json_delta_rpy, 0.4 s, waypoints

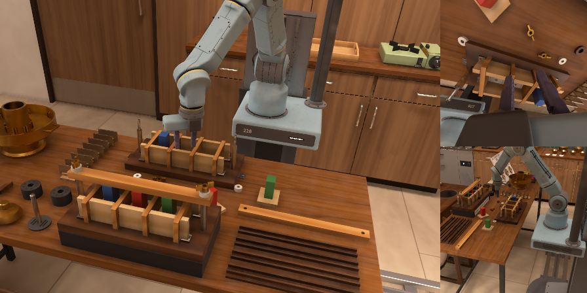R 524 -159 154, 0 0 -100, 52 -85 0, 35. Base. Camera 1417 124 704, -84 -19 -51, -24 97 5

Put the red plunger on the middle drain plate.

{"arm": {"position": {"x": 67.3, "y": 75.3, "z": -48.1}, "rotation": {"roll": 0.3, "pitch": 0.1, "yaw": 23.9}, "grip": 0.53}, "base": {"forward": 0.0, "left": 0.1, "turn_left": 0.0}}
